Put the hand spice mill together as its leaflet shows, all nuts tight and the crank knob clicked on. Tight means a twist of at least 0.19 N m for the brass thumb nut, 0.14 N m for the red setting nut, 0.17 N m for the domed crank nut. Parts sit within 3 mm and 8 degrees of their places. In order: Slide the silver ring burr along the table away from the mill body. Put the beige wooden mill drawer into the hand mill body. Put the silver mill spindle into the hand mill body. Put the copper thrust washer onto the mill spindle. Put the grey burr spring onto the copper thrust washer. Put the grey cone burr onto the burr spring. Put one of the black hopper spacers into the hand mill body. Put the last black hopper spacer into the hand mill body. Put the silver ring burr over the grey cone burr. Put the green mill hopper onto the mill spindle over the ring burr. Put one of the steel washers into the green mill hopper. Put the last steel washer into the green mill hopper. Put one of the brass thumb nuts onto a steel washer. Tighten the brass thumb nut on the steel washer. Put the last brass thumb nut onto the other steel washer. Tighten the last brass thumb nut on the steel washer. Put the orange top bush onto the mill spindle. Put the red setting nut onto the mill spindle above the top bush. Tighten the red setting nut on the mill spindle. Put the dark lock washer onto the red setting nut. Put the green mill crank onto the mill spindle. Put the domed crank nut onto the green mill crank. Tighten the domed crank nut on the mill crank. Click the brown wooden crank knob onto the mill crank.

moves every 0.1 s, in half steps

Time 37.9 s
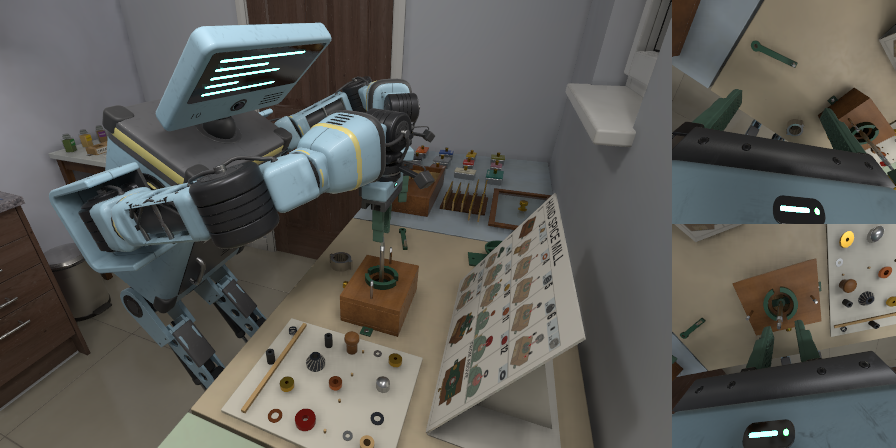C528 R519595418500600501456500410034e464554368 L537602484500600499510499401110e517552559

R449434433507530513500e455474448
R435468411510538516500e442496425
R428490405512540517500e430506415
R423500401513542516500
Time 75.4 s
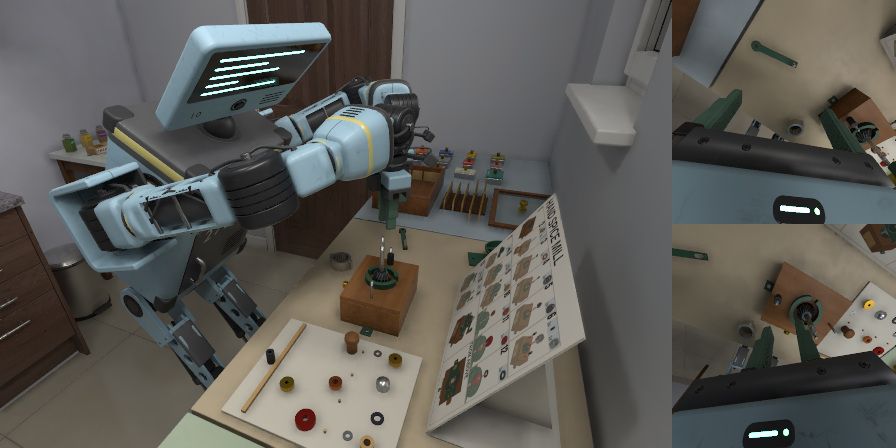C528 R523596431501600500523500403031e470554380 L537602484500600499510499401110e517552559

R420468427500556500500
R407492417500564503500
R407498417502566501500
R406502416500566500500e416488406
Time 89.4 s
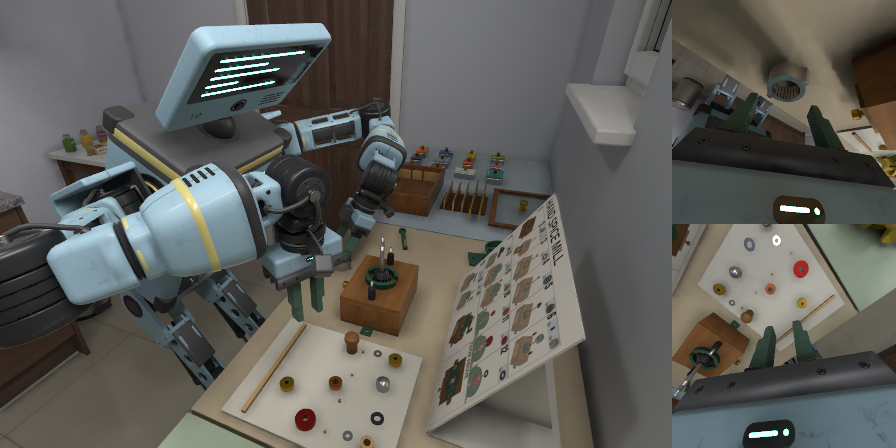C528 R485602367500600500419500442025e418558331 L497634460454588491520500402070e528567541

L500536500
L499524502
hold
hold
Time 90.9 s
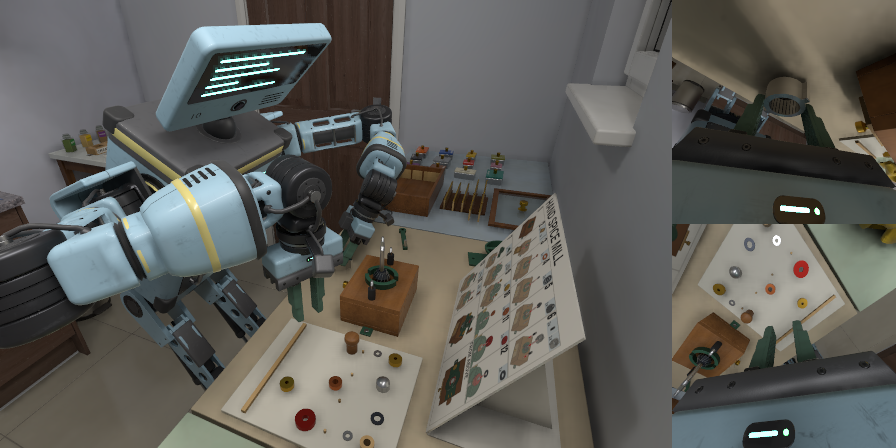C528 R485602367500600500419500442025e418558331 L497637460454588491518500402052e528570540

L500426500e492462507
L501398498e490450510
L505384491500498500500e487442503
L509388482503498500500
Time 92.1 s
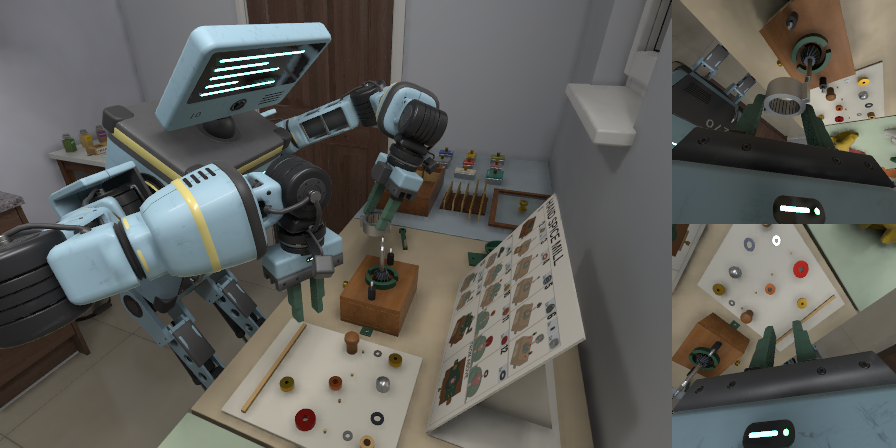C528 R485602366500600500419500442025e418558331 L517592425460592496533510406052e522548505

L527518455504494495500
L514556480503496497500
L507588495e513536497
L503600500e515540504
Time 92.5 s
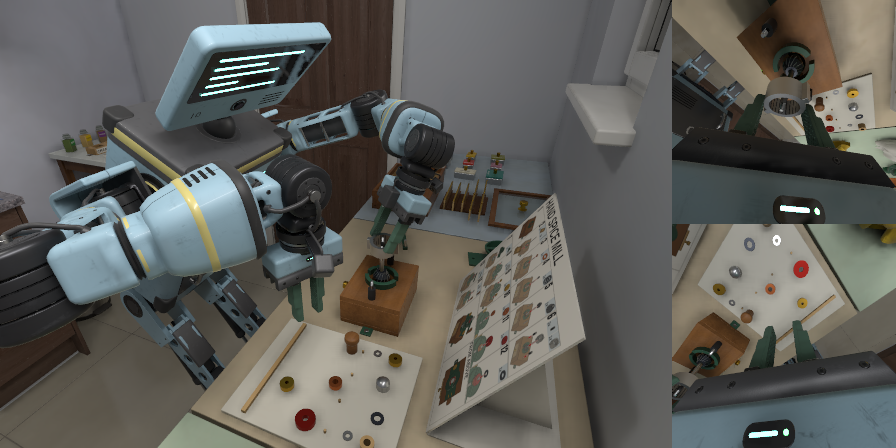C528 R485602367500600500419500442025e418558331 L519605420462592497536511407052e522553497

L500582500e512534502
R500500500 L500554500
L500524500
hold
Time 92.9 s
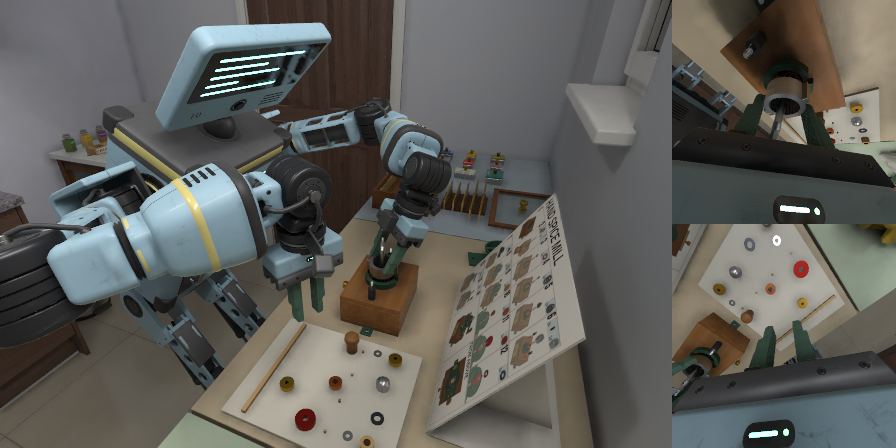C528 R485602367500600500419500442025e418558331 L519616420462592496536511407052e524558497

hold
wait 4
L500504500
L500508500499502502500
L499512502499504502500
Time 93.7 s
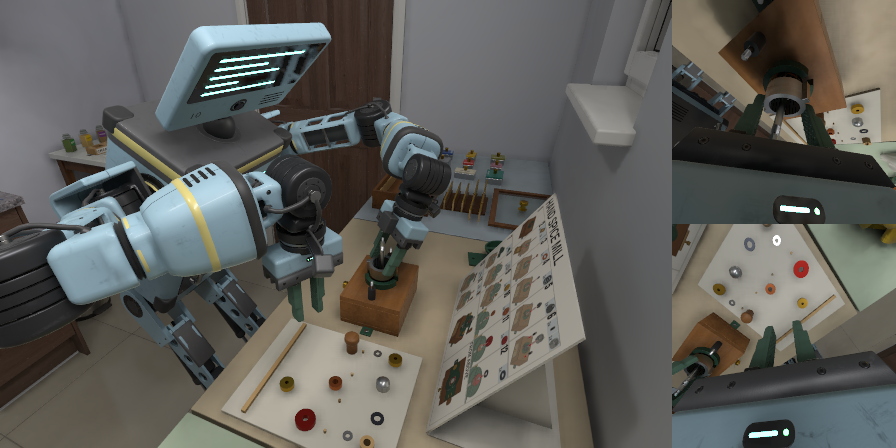C528 R485602367500600500419500442025e418558331 L519617420461592496535511407052e524559497

L499510502500504500500
hold
L500500497
L499498494
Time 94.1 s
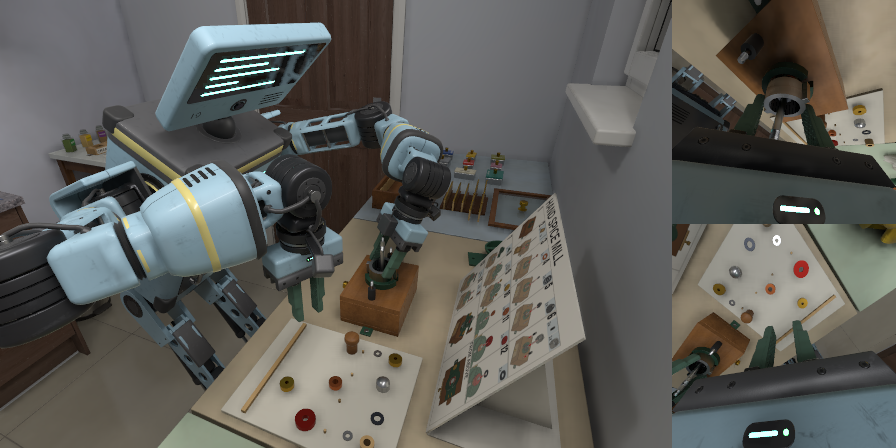C528 R485602367500600500419500442025e418558331 L519618420461592497533511406052e524560497

hold
hold
hold
L498500499495500503500
L500502500491500505500
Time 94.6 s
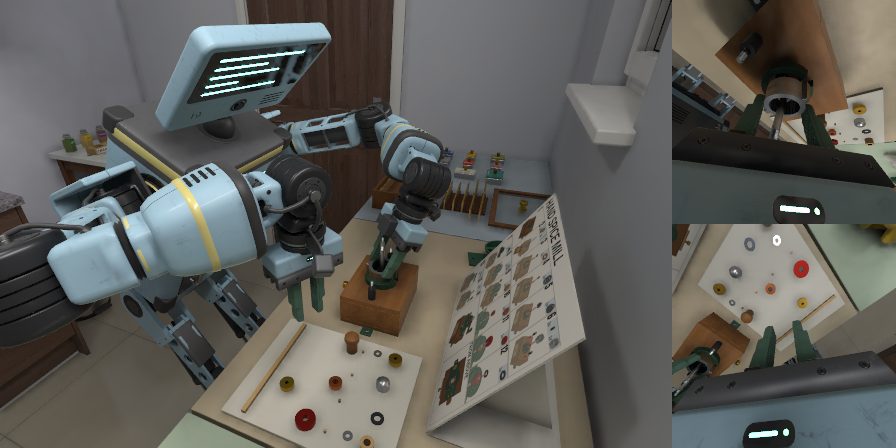C528 R485602367500600500419500442025e418558331 L519618420460592495533510406052e524560497

L500504500488500506500
L500504500486500504500
L500504500488500506500
L500504500488500506500
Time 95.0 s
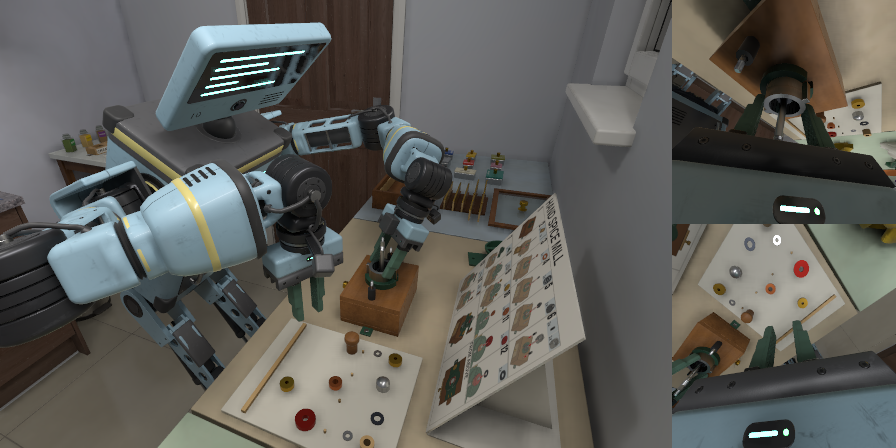C528 R485602367500600500419500442025e418558331 L519619420457589488533503406052e526563502

L502504501492500504500
L502504501495500503500
L502504501
hold
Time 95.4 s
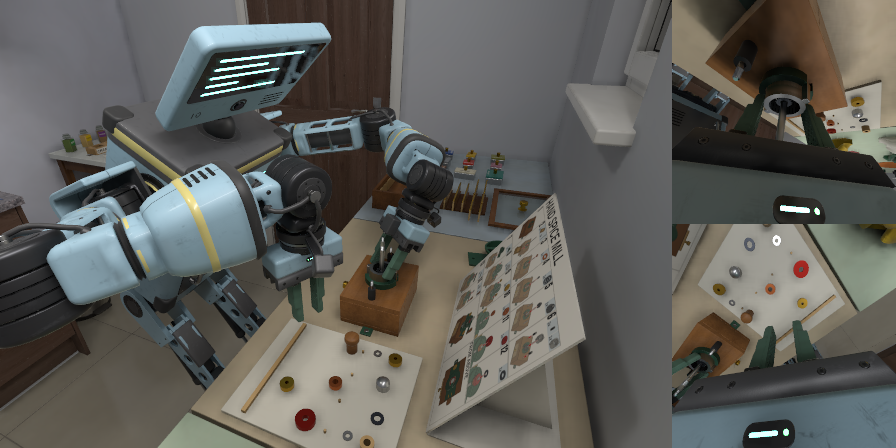C528 R485602367500600500419500442025e418558331 L519620420455588484533500406052e527565504

hold
hold
L500506500
L499512502498500499510
L499510502500500500509
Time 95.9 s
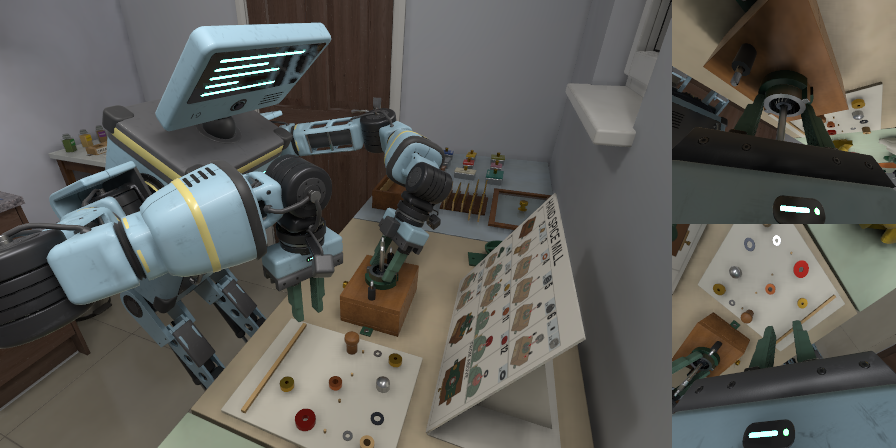C528 R485602367500600500419500442025e418558331 L519622421456588484533499406059e527566504

L500502500500500500500
hold
L500502500
hold
hold
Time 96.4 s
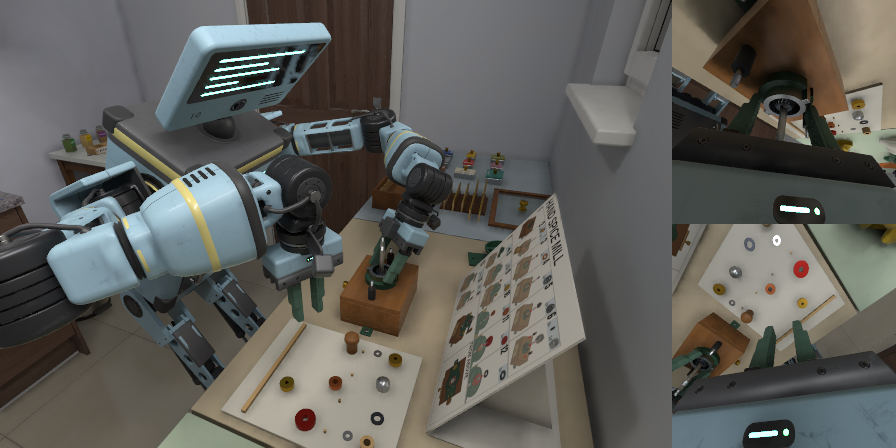C528 R485602367500600500419500442025e418558331 L519622421456588484533500406061e527566504

hold
L504482501
L510458503e495474503
L526430509e492462507
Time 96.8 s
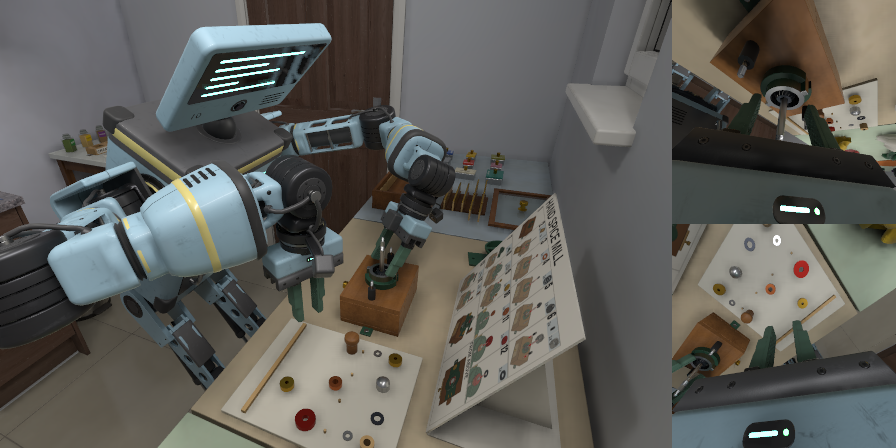C528 R485602367500600500419500442025e418558331 L521616421456588484533500406061e527563505

L542414518501500498540e492462507
L553430536502504491540e494462513
L556464555507508482535
L564494580510514472500
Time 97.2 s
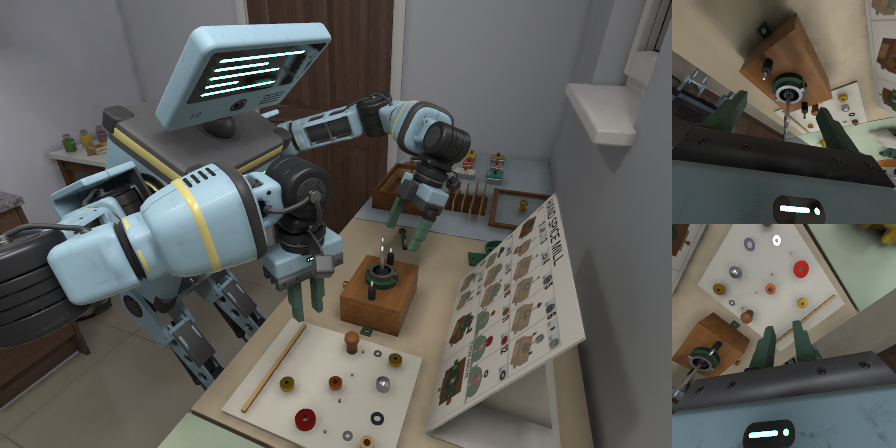C528 R485602367500600500419500442025e418558331 L532604430463592488529499404103e526556508

L573512600510518462500
L580520608510520456500e499474577
L578518607510518456500
L578516604510518456500
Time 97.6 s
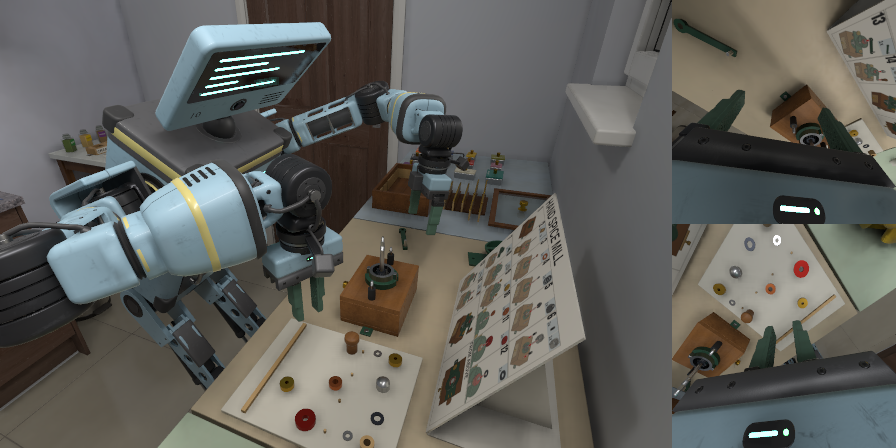C528 R485602367500600500419500442025e418558331 L549608453493600498516499401103e526551524

L580518601507518457500
L592520587506518458500e492502571
L604524566503516464500e495506545
L614526528503512474500e504516501
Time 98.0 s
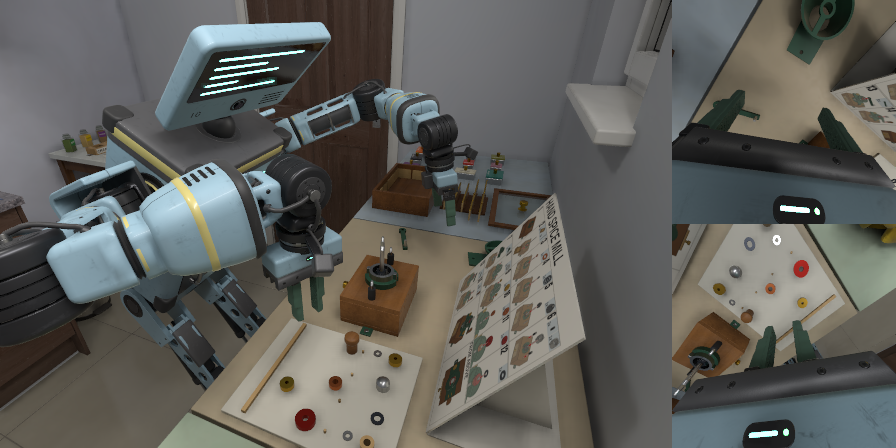C528 R485601367500600500419500442025e418558331 L570612470521598500503500400103e524552538

L616526494500506484500e517524454
L608526469501502493500
L600524460
L582522459
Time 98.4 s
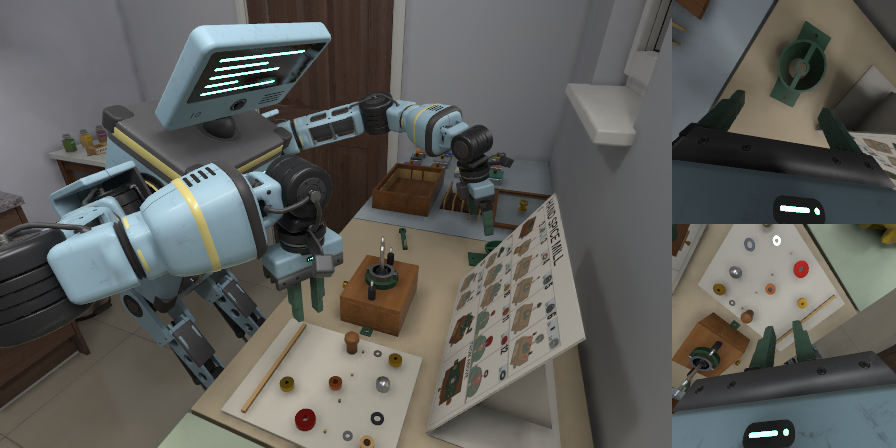C528 R485602367500600500419500442025e418558331 L592618464525597500501500400103e528558525

L567520465
L555518470
L543522476
L525530482
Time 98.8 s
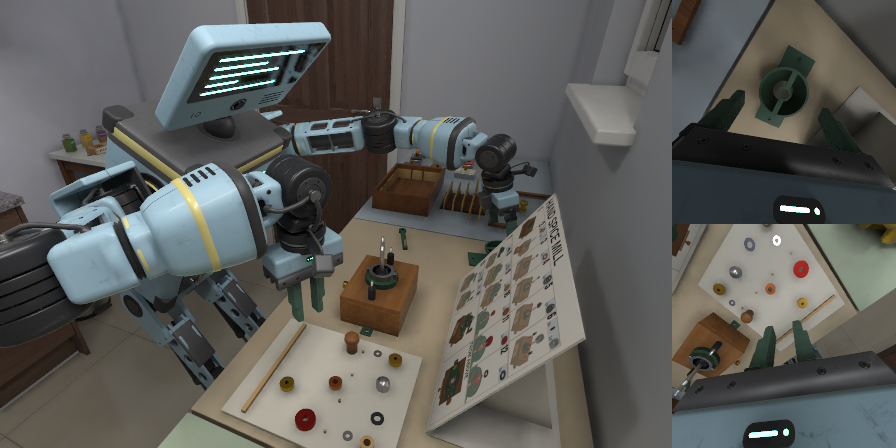C528 R485602367500600500419500442025e418558331 L603622459525597500501500400103e528567507

L512532489
L504520495
hold
hold
hold
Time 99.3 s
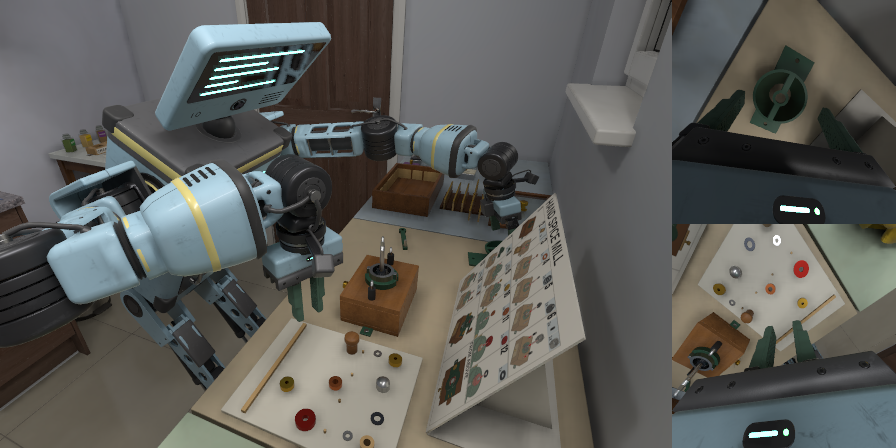C528 R485602367500600500419500442025e418558331 L604625458526597500501500400103e528570504

hold
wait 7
L505512504
L509526505
L509542505
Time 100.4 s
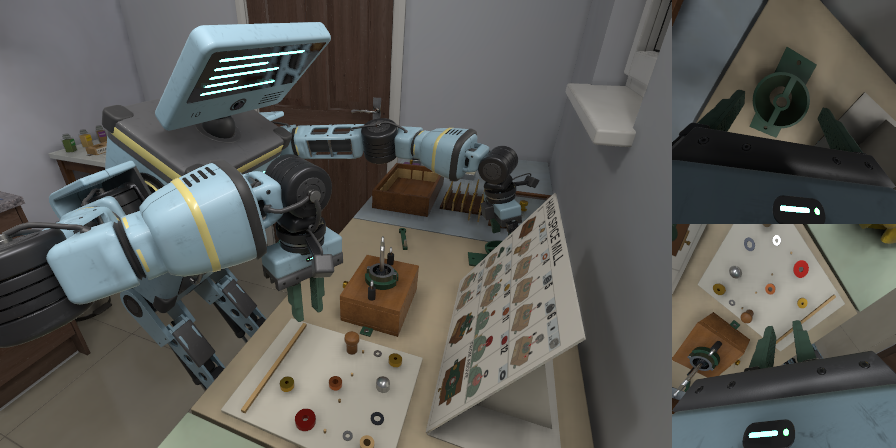C528 R485602367500600500419500442025e418558331 L605629458525597500501499400103e528572503

L505548504
L503540503
L500526500
L498512499
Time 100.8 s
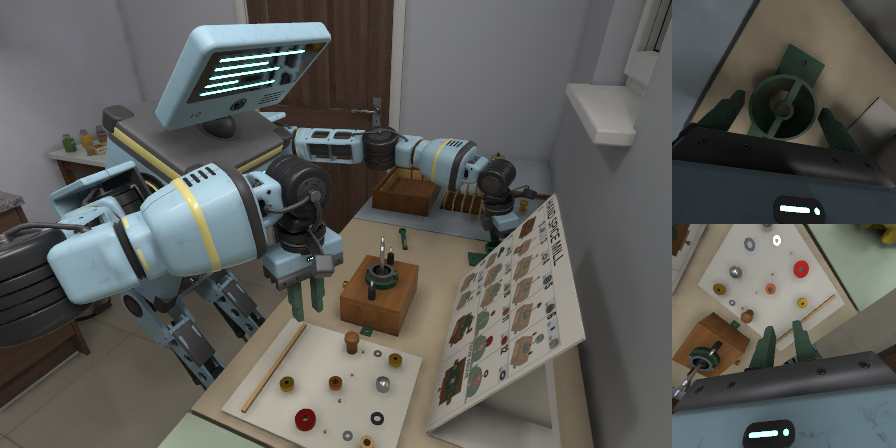C528 R485602367500600500419500442025e418558331 L605636459525597500501500400103e528577502

L500504500
hold
L500500500500500500474
hold
L500500500
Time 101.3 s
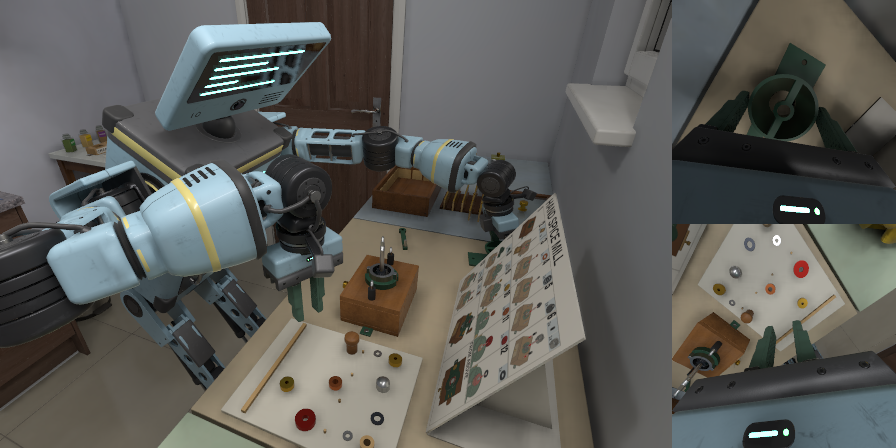C528 R485602367500600500419500442025e418558331 L605637459525597500501500400088e528577502

hold
hold
hold
L500482500
L500460500
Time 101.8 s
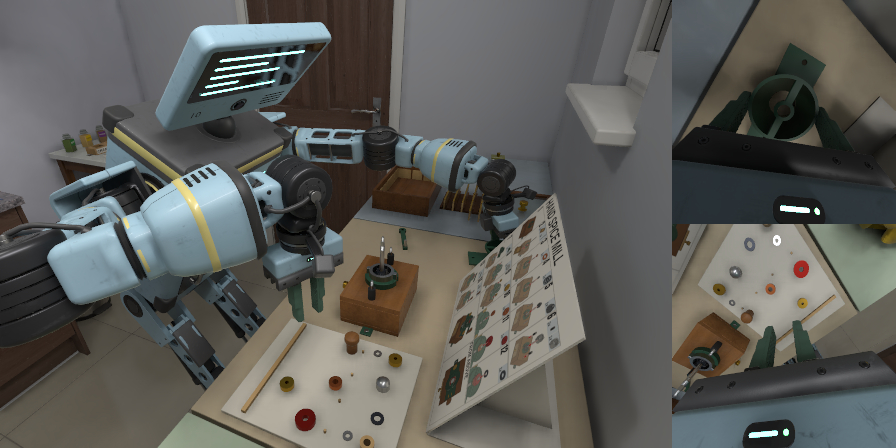C528 R485602367500600500419500442025e418558331 L606635459525597500501500400087e528577502

L501420498e495454496
L498392499
L498374499
L496380502
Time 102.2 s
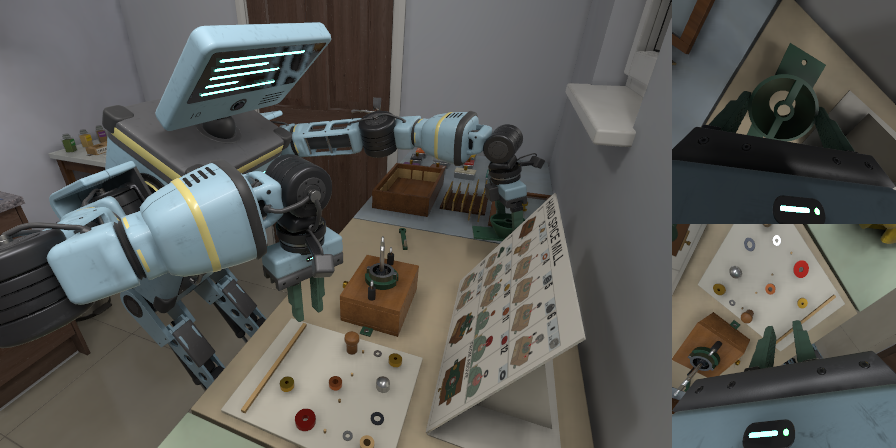C528 R485602367500600500419500442025e418558331 L605612459525597500501499400087e526567500

L485402509
L471424513
L462436521
L451454522e499448581
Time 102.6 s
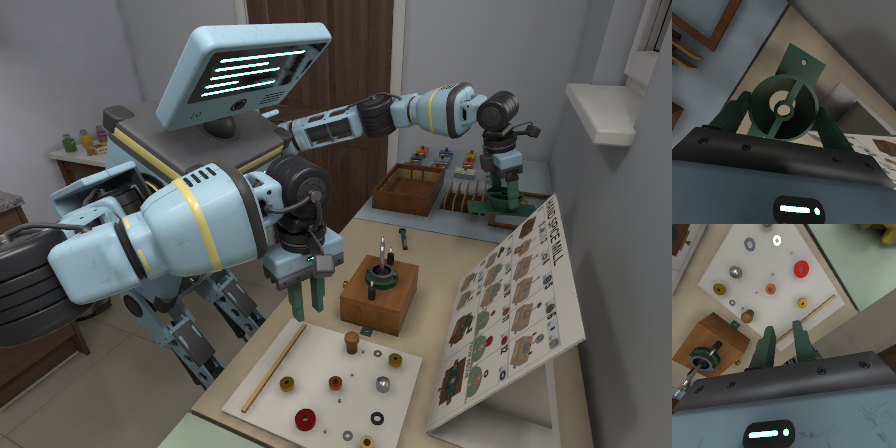C528 R485602367500600500419500442025e418558331 L599597462526597500501500400087e526556508

L440472526e495454591
L433484528e493468592
L424484534e488472591
L409488537499502502500e483474594
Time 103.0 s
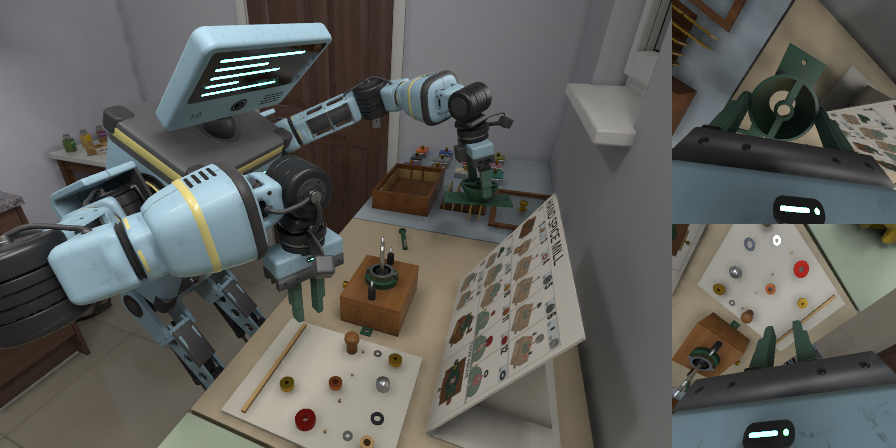C528 R485602367500600500419500442025e418558331 L584593469526597500501500400087e524548528

L398486528499512502500e479478589
L388486507500528500500e479482570
L389488475500548500500e485490544
L398490438500568500500e495494506
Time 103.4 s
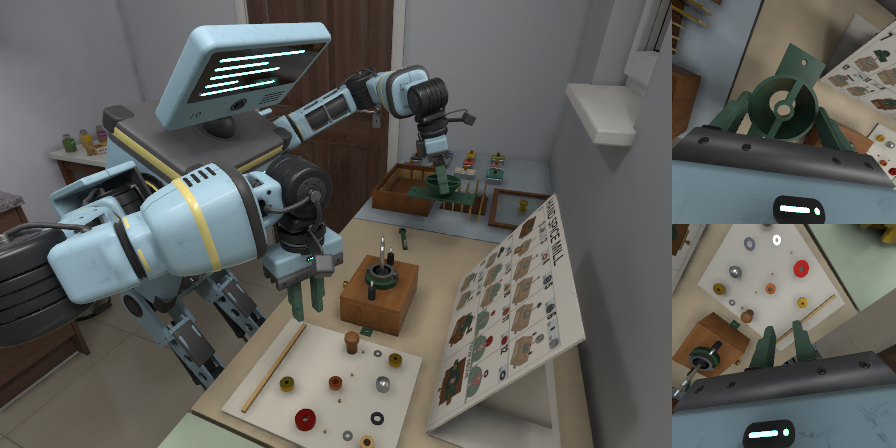C528 R485602367500600500419500442025e418558331 L561591468526596493475500403087e520544543

L410490411500580503500e505496475
L419492400500586503500e510498456
L421492397500588500500e510500449
L420492399498588499500e511504439
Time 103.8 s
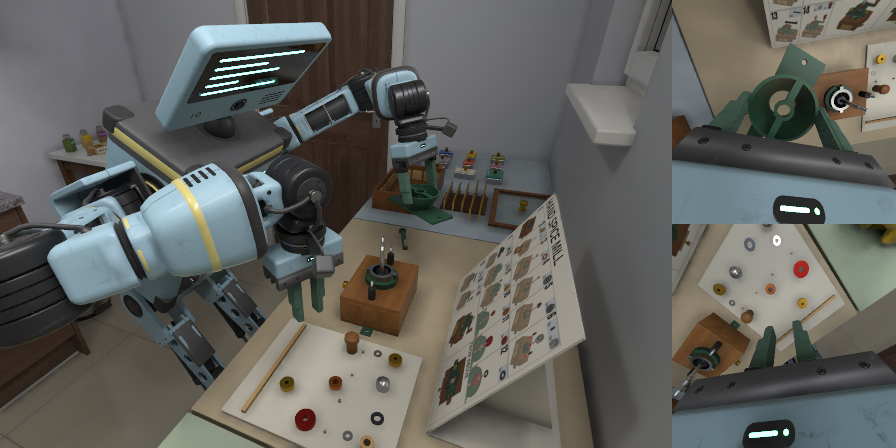C528 R485602367500600500419500442025e418558331 L543590447516597480422500437087e522544536

L419490400498588499500e510506434
L419492403500586500500e508506424
L422492406499582502500e506510420
L430494418499574502500e502512422
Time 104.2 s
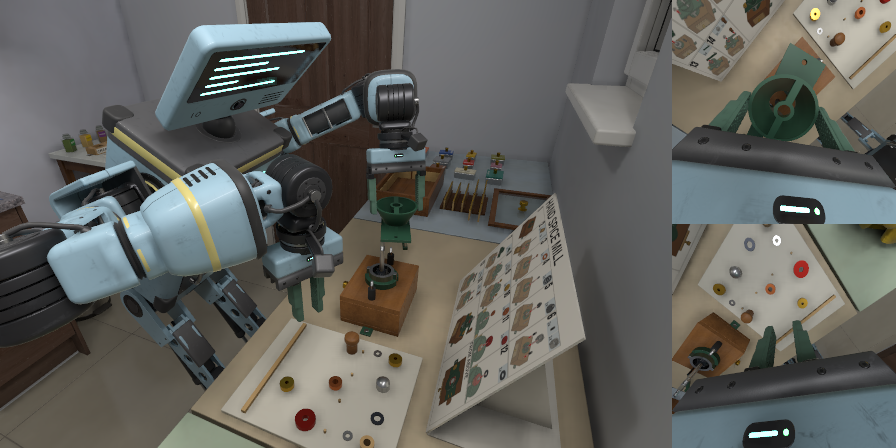C528 R485602367500600500419500442025e418558331 L526589427501597474400499494087e523545520

L448506440500556500500e500514443
L469528465500532500500e504520467
L487542484498514499500e507522488
L497544497e508522499
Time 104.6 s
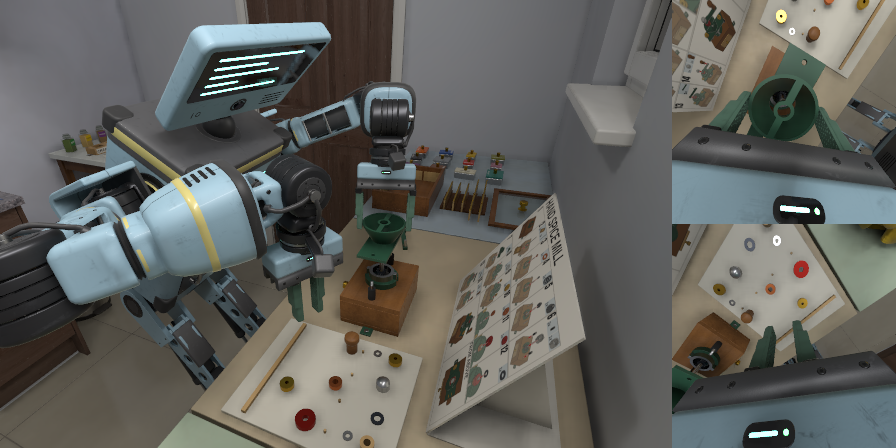C528 R485602367500600500419500442025e418558331 L520595420496597474401500516087e524549511

L499534502500502500500e506516502
Le502504501
L500500500
L500496500
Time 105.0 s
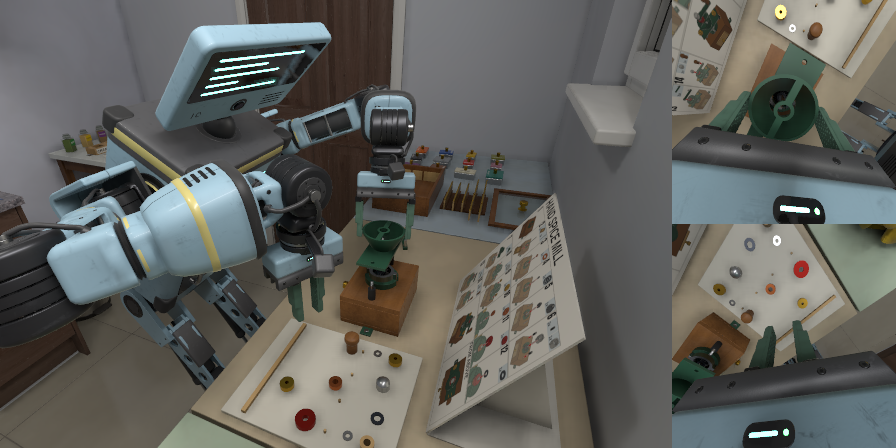C528 R485602367500600500419500442025e418558331 L521599420496597475401500516087e525551511

hold
hold
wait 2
L499508502
L500522503
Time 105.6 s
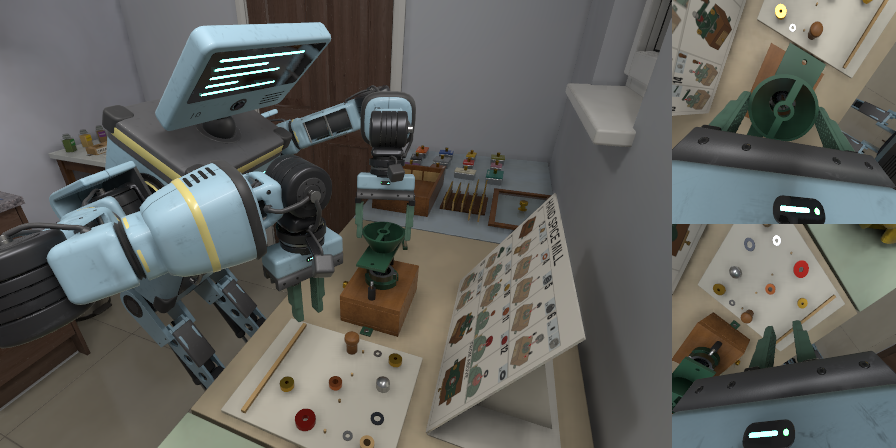C528 R485602367500600500419500442025e418558331 L520600420496597475401500516087e525552511

L502534501
L502538501
L500530500
L499518502
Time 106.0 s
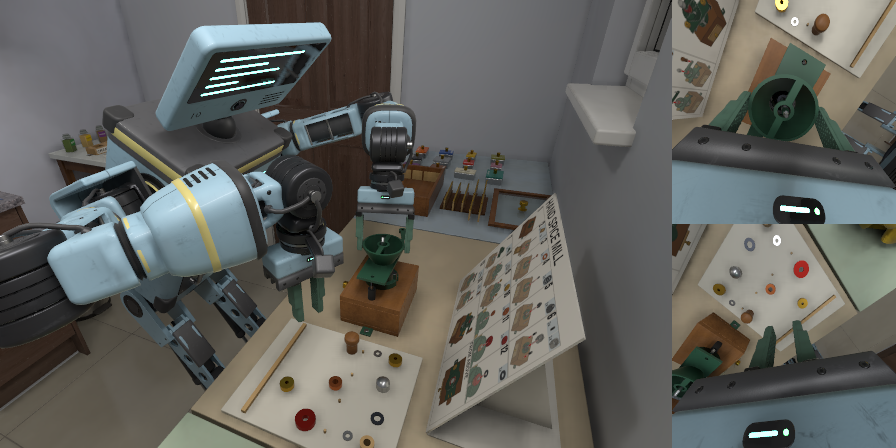C528 R485602367500600500419500442025e418558331 L521608420496597475401500516087e526556512

L499512502
L500510500
L500506500
hold
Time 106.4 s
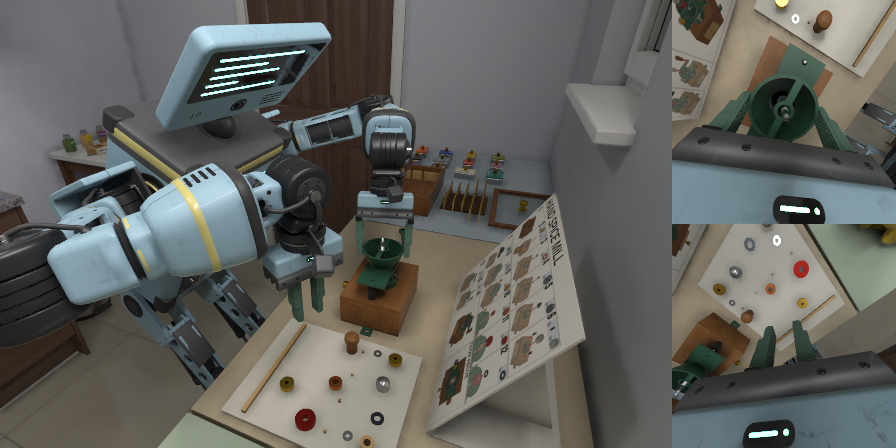C528 R485602367500600500419500442025e418558331 L521610420496597475401500516087e527557512

hold
hold
L500502500
L500508500
L500514500
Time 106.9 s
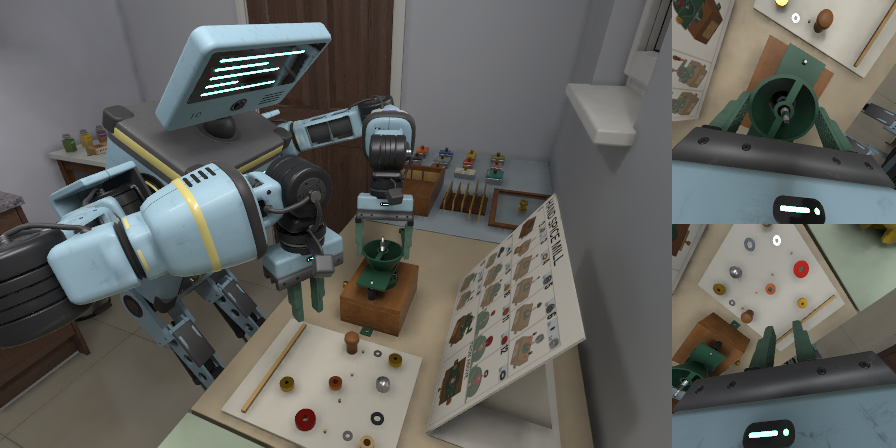C528 R485602367500600500419500442025e418558331 L521611420496597475401500516087e527558512

L500512500
L500506500
L500500500
hold
hold
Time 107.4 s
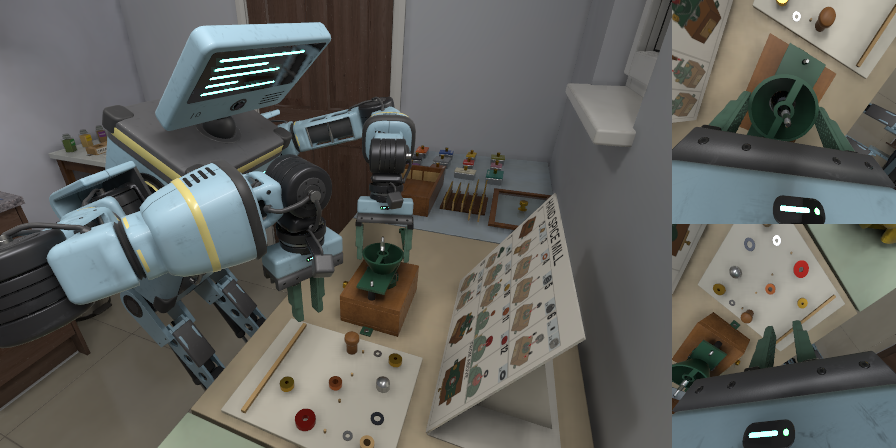C528 R485602367500600500419500442025e418558331 L521613420496597475401500516087e527559511

L500500500500500500512
hold
hold
hold
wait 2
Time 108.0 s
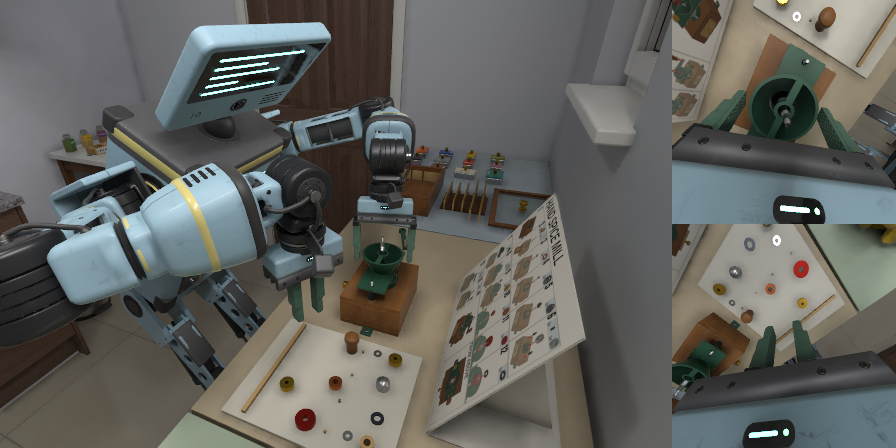C528 R485602367500600500419500442025e418558331 L521613420496597475401500516099e527559511

R509508505500492500500 L499484502e496484502
R520516511500484500500 L501466506500500500460
R538532520500472500500 L508442522501500498460
R554546528500460500500 L516430544504498498460
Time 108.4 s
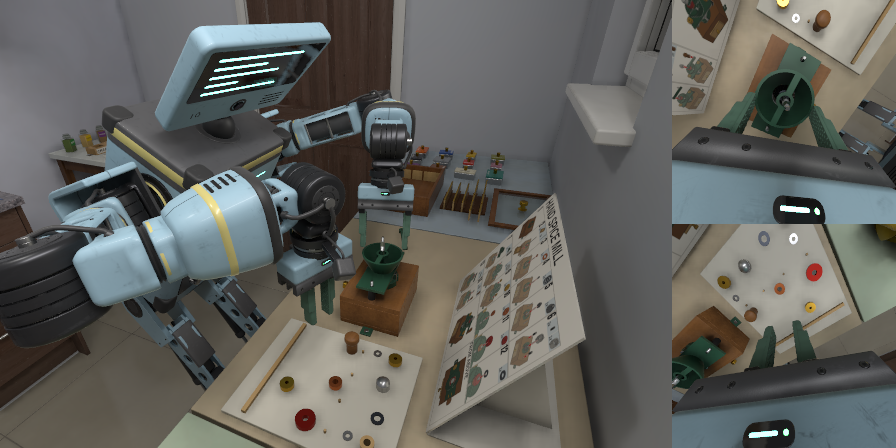C528 R491607370500600500429500430025e423559332 L522604423497597475401501516068e526555513

R566558536500450500500 L525442574507498498460
R571562540500446500500 L532470598510496500469e497482577
R574564542500444500500 L536488611511496499500e495492591
R572562538501444498500 L536498614511496499500e493502587
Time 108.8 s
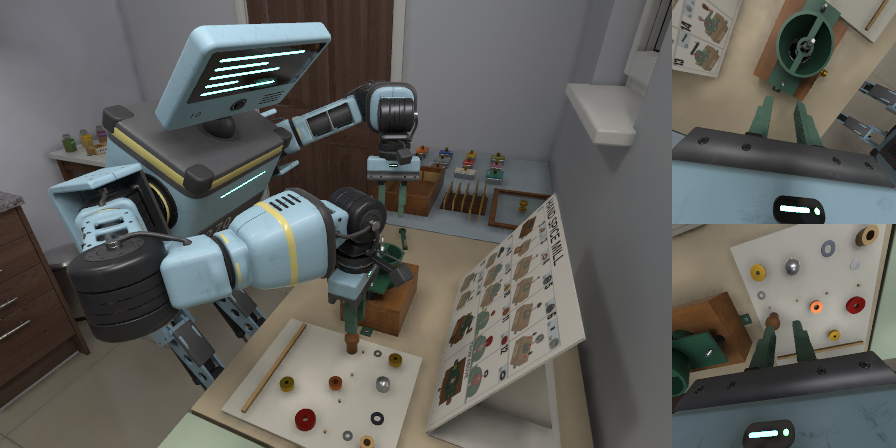C528 R506620378499600500462500407025e439565338 L528597444498598482401501513030e525551529

R562560532501452498500 L536502614513496500500e490508585
R547554525500464497500 L536500611513496500500e486508584
R527544514498480499500 L535498613511498499500e483512581
R509534505498492499500 L535500613511498499500e480512576
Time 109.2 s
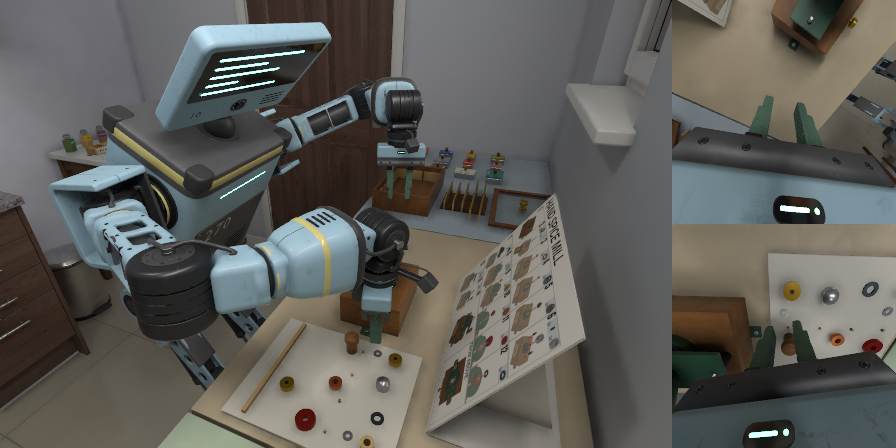C528 R515631382500600500484500401025e449571344 L536598469499599490401500511030e522553547

R502518501 L535502613513496500500e476514574
R500506500 L536506611513496497500e473516571
L533526602511496499500e475522562
L528552587510498500500
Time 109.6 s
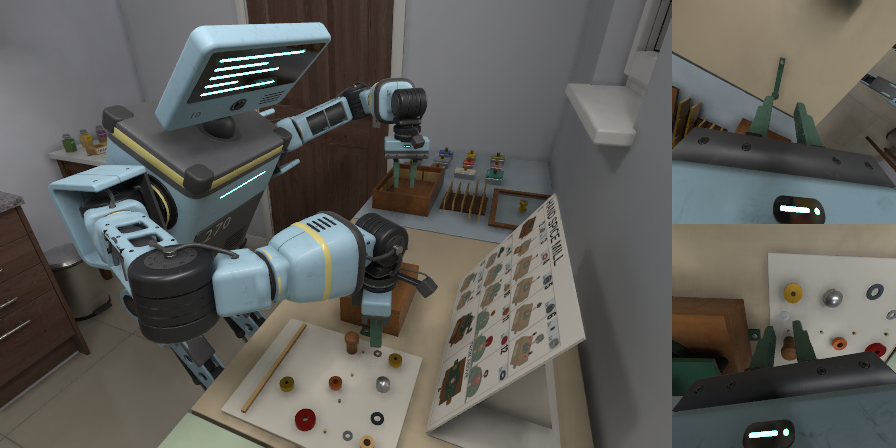C528 R515632382500600499484500401025e449572344 L543601491500600498400500508030e517557563

L519584556507498501500
L510604526
L502610507501500498500
L500604503e504532501
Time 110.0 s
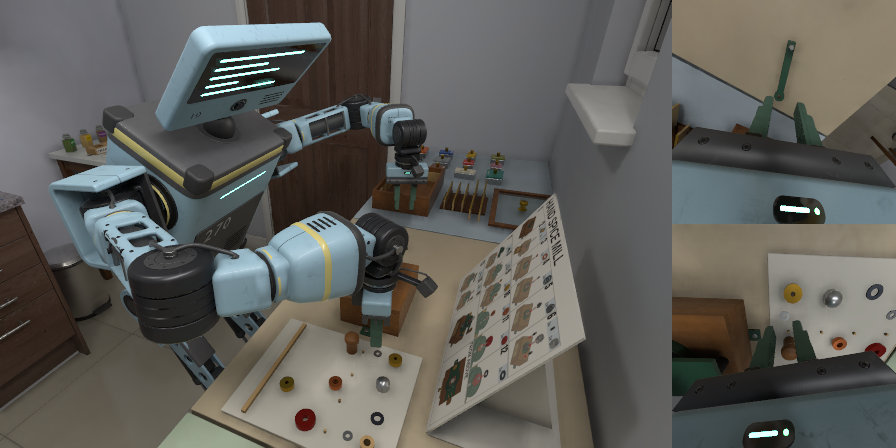C528 R515632382500600500484500401025e449572344 L545623497500600500400500508030e516566568

L500578500
L498550499
L500522497
hold
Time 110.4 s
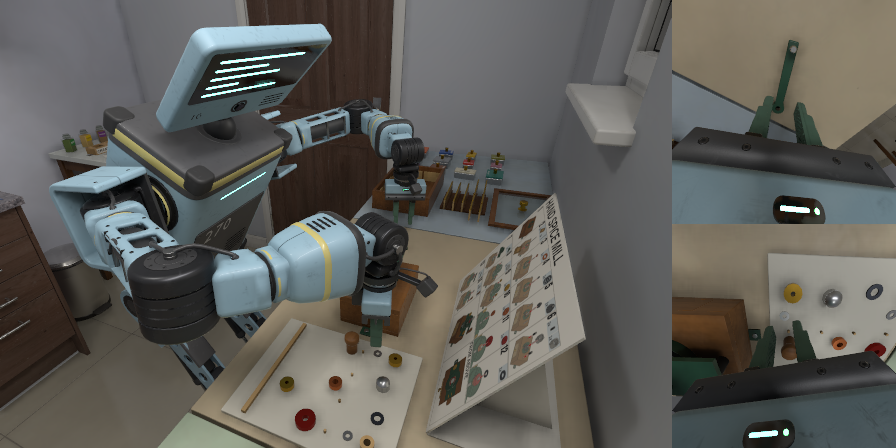C528 R515632382500600500484500401025e449572344 L545633497500600500400500508030e516570568

L500500500
hold
R500502500
R503510500
R505522497e503506503
R505536497502500501500e503512503
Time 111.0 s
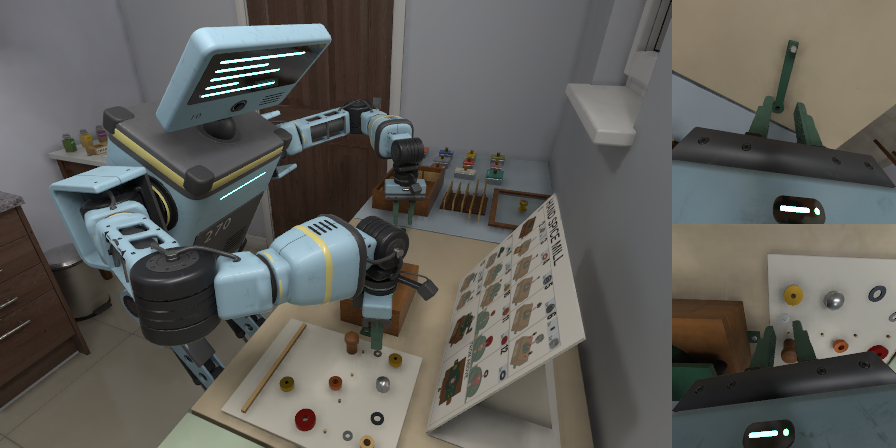C528 R515635382500600500484500401025e449573344 L545632497500600500400500508030e516570568

R503542497e502516501
R500538500
R500522500
R500510500
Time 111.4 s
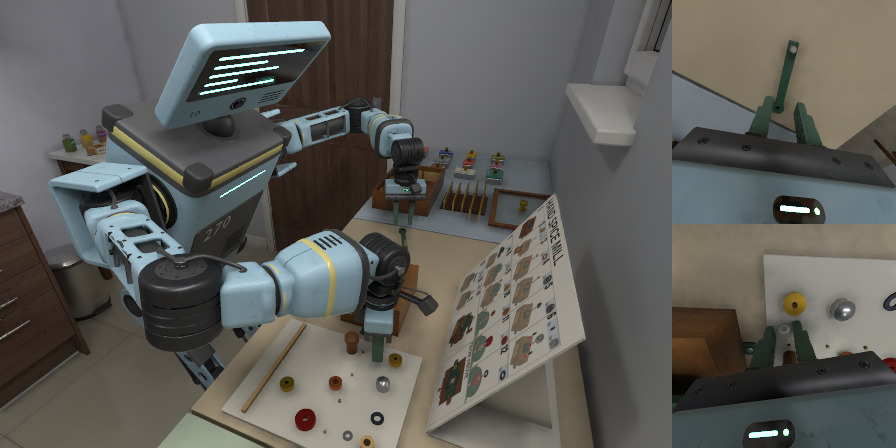C528 R516642382500600500484500401025e450576345 L545633497500600500400500508030e516569568

hold
R501502498500500500475
hold
hold
